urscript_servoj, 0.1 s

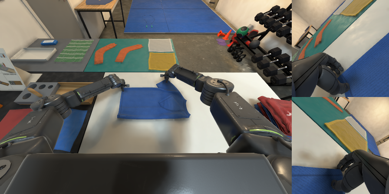R joints 68 18 -93 42 58 -38 42, 694 -172 13, -3 0 -100, 100 0 -3, 31, tips 12 17 104, 18 61 105, 3 61 105, -11 61 102, -23 64 92. L joints 55 35 -78 79 34 -53 57, 604 177 13, -3 0 -100, -100 0 3, 32, tips 12 -17 105, 17 -62 105, 3 -61 105, -11 -62 102, -24 -63 92. Torso joints 765. Base. Head 0 57. Camera 124 0 622, 55 0 -84, 0 -100 0
servoj([1.1799, 0.3132, -1.6282, 0.7326, 1.0155, -0.6556, 0.7304]) # right
rq_move(156) # right
set_thumb([0.012, 0.017, 0.104]) # right
set_index([0.018, 0.061, 0.105]) # right
set_middle([0.003, 0.061, 0.105]) # right
set_ring([-0.011, 0.061, 0.102]) # right
set_little([-0.023, 0.064, 0.092]) # right
servoj([0.9592, 0.6177, -1.3609, 1.3822, 0.5887, -0.9297, 1.0034]) # left
rq_move(155) # left
set_thumb([0.012, -0.017, 0.105]) # left
set_index([0.017, -0.062, 0.105]) # left
set_middle([0.003, -0.061, 0.105]) # left
set_ring([-0.011, -0.062, 0.102]) # left
set_little([-0.024, -0.063, 0.092]) # left
set_torso([0.765])
set_base([0.000, 0.000, 0.0000])
set_head([-0.0014, 0.9905])

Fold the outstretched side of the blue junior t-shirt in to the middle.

servoj([1.1757, 0.3043, -1.6272, 0.7157, 1.0222, -0.6518, 0.7189]) # right
rq_move(163) # right
set_thumb([0.012, 0.019, 0.104]) # right
set_index([0.018, 0.060, 0.105]) # right
set_middle([0.003, 0.059, 0.105]) # right
set_ring([-0.011, 0.060, 0.102]) # right
set_little([-0.023, 0.062, 0.092]) # right
servoj([0.9586, 0.6134, -1.3620, 1.3735, 0.5903, -0.9272, 1.0006]) # left
rq_move(156) # left
set_thumb([0.012, -0.018, 0.105]) # left
set_index([0.017, -0.061, 0.105]) # left
set_ring([-0.011, -0.059, 0.102]) # left
set_little([-0.024, -0.061, 0.092]) # left
